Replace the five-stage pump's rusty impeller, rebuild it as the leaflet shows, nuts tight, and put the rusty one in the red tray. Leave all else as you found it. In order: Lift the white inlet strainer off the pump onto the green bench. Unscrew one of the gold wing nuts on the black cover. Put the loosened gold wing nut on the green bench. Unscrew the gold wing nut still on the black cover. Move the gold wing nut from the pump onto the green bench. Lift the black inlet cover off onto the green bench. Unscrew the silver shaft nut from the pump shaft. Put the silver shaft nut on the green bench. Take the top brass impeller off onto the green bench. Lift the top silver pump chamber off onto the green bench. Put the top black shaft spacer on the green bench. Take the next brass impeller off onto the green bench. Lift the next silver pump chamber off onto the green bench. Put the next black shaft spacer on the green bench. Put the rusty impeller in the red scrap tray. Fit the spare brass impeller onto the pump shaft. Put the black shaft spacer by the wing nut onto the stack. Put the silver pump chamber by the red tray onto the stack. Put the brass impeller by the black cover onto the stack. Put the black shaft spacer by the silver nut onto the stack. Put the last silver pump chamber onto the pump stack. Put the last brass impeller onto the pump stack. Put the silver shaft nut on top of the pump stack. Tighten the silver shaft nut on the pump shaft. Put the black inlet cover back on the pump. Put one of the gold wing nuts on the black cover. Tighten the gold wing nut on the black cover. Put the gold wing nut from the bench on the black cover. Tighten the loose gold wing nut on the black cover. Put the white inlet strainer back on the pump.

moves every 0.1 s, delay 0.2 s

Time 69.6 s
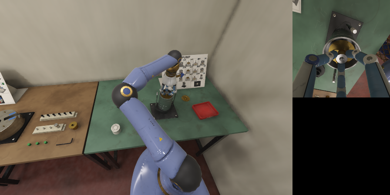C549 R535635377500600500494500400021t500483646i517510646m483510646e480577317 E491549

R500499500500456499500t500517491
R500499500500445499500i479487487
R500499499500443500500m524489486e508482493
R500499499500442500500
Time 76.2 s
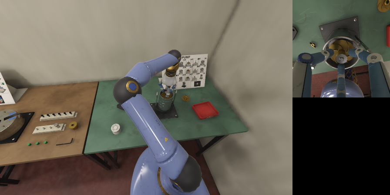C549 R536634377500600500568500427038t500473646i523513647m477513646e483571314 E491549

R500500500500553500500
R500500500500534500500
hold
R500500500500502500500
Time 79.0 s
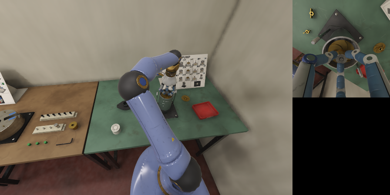C549 R535635377500600500590500543021t500482645i516509646m483508645e491559310 E491549

R500500500500442500500
R500500501500443500500
R500500501500443500500e518488495
R500500501500443500500
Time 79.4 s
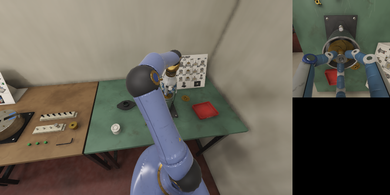C549 R536634377500600500519500598020t500482645i516508646m483508645e500551306 E491549

R499500501500443500500
R499500500500442500500e516491497
R499500500500442500500
R499500500500443499500
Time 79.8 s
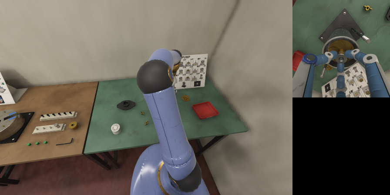C549 R536634377500600500449500586021t500482645i516508646m483508645e506547305 E491549

R499500500500443500500
R499500500500443500500e513495499
R499500500500443500500t500514493i479491488
R499500500500442500500
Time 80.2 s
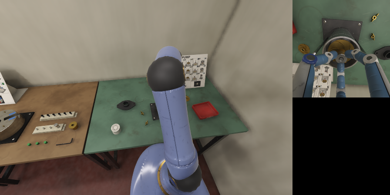C549 R536634377500600500402500520021t500482645i517508646m484508645e513544304 E491549

R499500500500446500500
R498501500500466500500
R498500500500487500500
hold
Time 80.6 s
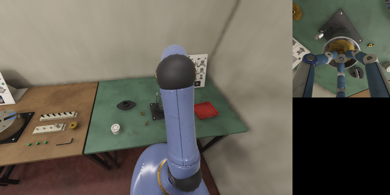C549 R536634377500600500416500446020t500482645i516508646m484508645e518542303 E491549

hold
R500500500500500500500
hold
hold
hold
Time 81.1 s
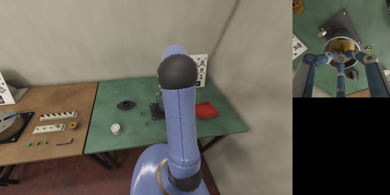C549 R536634377500600500419500441020t500482645i516509646m484508645e519542303 E491549

R499500500500500500500t500511494i482491490m518493490
R498500500500499500500t500505498i492496497m508497497
Rt500499500i500501500m499500500
Rt500499500i501501500m499501500
R499501500500503500500t500499500m499501500
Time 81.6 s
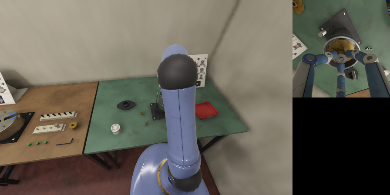C549 R536634377500600500420500440022t500481645i517508646m483508645e519542303 E491549

R499501500500510500500t500499500i501501500m498501500
R500500500500528501500t500497500i502502500m497502500
R500500500500546501500
R501500500500555500500t500498499
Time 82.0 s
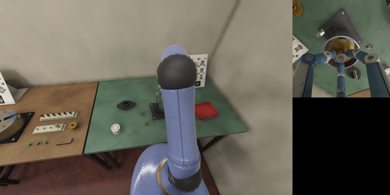C549 R535634377500600500414500449027t500478645i519510646m481509646e519542303 E491549

R500500500500556500500t500499500i502502500m498502500e485505502
R500500500500557500500t500498501i502502500m498502501
R500500500500557500500i502502500m498502501
R501500500500557500500t500498501e485507503
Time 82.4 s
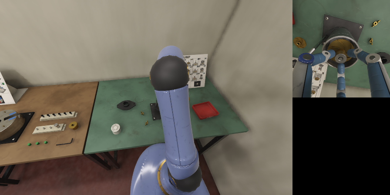C549 R535634377500600500403500524032t500476645i521512646m479511646e515543303 E491549

R501499500500557501500
R500499500500557501500m499501500e483508504
R501500500500556500500
R500500500500556500500
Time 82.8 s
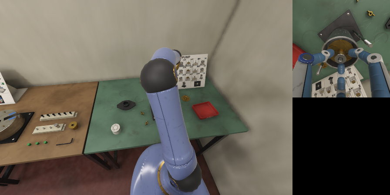C549 R535634377500600500452500588036t500474646i523513646m478513646e509546304 E491549

R500500500500557500500e481512505
R501500500500557501500
R500500500500557501500e481515506
R500500499500557500500
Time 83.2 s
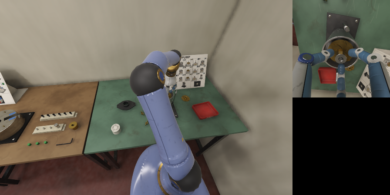C549 R535634377500600500532500595037t500474646i523513646m477514646e501550306 E491549

R500500500500557500500
R501500500500556500500e484517507
R501500500500556501500
R500500500500557500500
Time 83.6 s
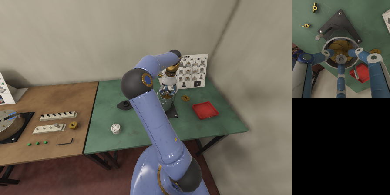C549 R535634377500600500591500541037t500474646i523513646m477514646e494556308 E491549

R500500500500557500500e485519507
R501500500501557500500
R501500500501557500500e487519508
R500499500500557501500
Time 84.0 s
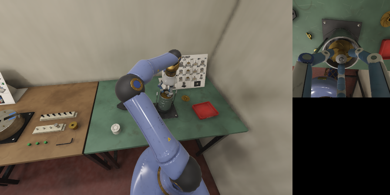C549 R535634377500600500592500461037t500474646i523513646m477514646e487564311 E491549

R500500500500556501500e491519508
R500500500500556501500
R500500500500553500500e492519507
R500500500500534500500
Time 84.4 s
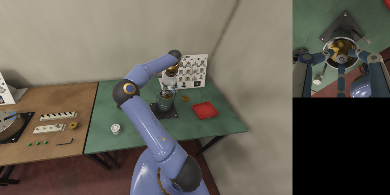C549 R535634377500600500524500403037t500474646i523513646m477514646e482573315 E491549

R500500500500513500500
hold
hold
Rt500502500i498499500m502499500
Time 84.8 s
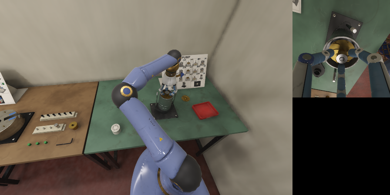C549 R535634377500600500493500400037t500474646i523513646m477514646e480577316 E491549

Rt500508500i493496500m507496500
Rt500511500i490494500m510494500
Rt500511500i490494500m510494500
Rt500503498i495497497m505497497
Rt500508494i487492491m513492491
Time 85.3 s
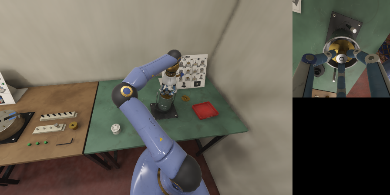C549 R535634377500600500494500400025t500480646i518511647m482511647e481576316 E491549

Rt500515490i479488485m521488485
hold
R500499500500497500500
R500499500500477500500m520489488
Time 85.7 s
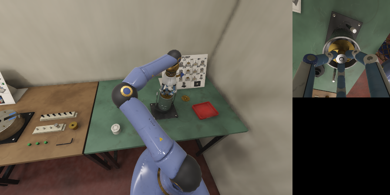C549 R535635377500600500494500400021t500482645i516509646m484509646e481576316 E491549

R500499500500456500500e506486495
R500499500500445500500t500514493
R500499500500443499500
R500499500500443499500e509482492
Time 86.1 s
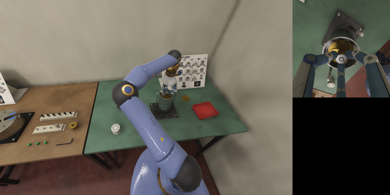C549 R535635377500600500535500406021t500482645i516509645m484509646e483571315 E491549

R500499500500443500500
R500499500500442500500e512482493
R501499500500442500500
R500499500500443499500
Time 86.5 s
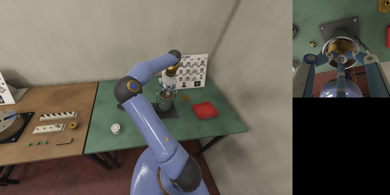C549 R535634377500600500588500453021t500482645i516510645m483509646e486565312 E491549

R500499500500443500500e515483493
R500499500500442500500
R500499500500443500500i481488489
R500499500500443500500e517485494
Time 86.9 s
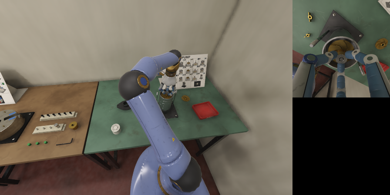C549 R535634377500600500594500534021t500482645i516509645m483509646e492558309 E491549

R500500500500443500500
R500500500500443500500
R500500500500443500500e517488495
R500500501500442500500
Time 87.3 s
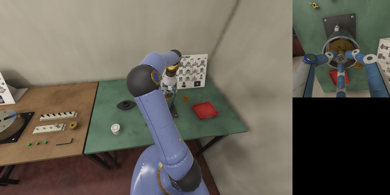C549 R536634377500600500539500592021t500482645i516509645m483509646e499551307 E491549

R500500501500443500500
R500500501500443500500e515492496
R499500500500443500500
R499500500500442500500
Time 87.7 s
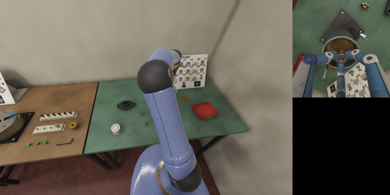C549 R536634377500600500449500586021t500482645i516509645m483509646e509546305 E491549

R500500500500442500500e514494497
R499500500500443500500
R499500501500443500500
R499500501500443500500
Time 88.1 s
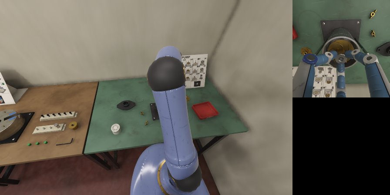C549 R536634377500600500404500530021t500481645i516509645m483509646e513544304 E491549

R499500500501447500500e509497498
R499500500501465500500
hold
hold
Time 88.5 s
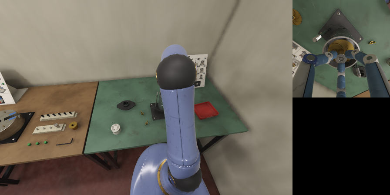C549 R536634377500600500412500452021t500481645i516508645m484509645e518542303 E491549

hold
R499500501500499500500t500508497i490495495m511494495
Rt500501500i499500500m501500500
Rt500499500i501500500m499500500
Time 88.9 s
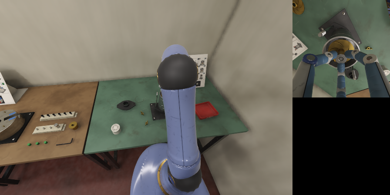C549 R536634377500600500420501441021t500481645i516508646m484509645e519542303 E491549

R499501500t500498500i501500500m499501500
R499501500500503501500t500498499i501501499m498501499
R500500500500510501500t500498500i501501500m497501500
R500500500500528500500t500497500i502502500m497502500
